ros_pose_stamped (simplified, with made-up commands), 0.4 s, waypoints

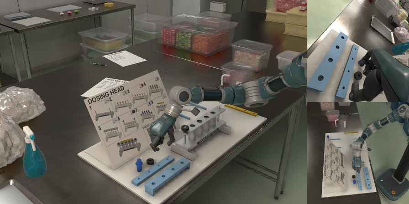R 575 -117 92, -1 1 -100, 59 81 0, 28, tips 16 17 107, 16 76 107, 6 44 75, -10 40 66, -21 39 60. Base. Camera 343 966 861, 22 -87 -45, -97 -24 -1
pose: {position: {x: 0.5755, y: -0.1169, z: 0.0922}, orientation: {x: -0.312, y: -0.950, z: -0.004, w: 0.006}}
gripper: {position: 0.0278}
thumb: {thumb_x: 0.0159, thumb_y: 0.0173, thumb_z: 0.1066}
index: {index_x: 0.0162, index_y: 0.0764, index_z: 0.1074}
middle: {middle_x: 0.0060, middle_y: 0.0437, middle_z: 0.0745}
ring: {ring_x: -0.0099, ring_y: 0.0400, ring_z: 0.0658}
little: {little_x: -0.0212, little_y: 0.0389, little_z: 0.0596}
base: {forward: 0.0000, left: 0.0000, turn_left: 0.000}

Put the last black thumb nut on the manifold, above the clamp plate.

pose: {position: {x: 0.6309, y: -0.1164, z: 0.0515}, orientation: {x: -0.101, y: -0.995, z: -0.002, w: 0.002}}
gripper: {position: 0.0279}
thumb: {thumb_x: 0.0159, thumb_y: 0.0172, thumb_z: 0.1065}
index: {index_x: 0.0162, index_y: 0.0766, index_z: 0.1075}
middle: {middle_x: 0.0060, middle_y: 0.0436, middle_z: 0.0749}
ring: {ring_x: -0.0099, ring_y: 0.0400, ring_z: 0.0657}
little: {little_x: -0.0209, little_y: 0.0389, little_z: 0.0601}
base: {forward: -0.0002, left: 0.0000, turn_left: 0.000}
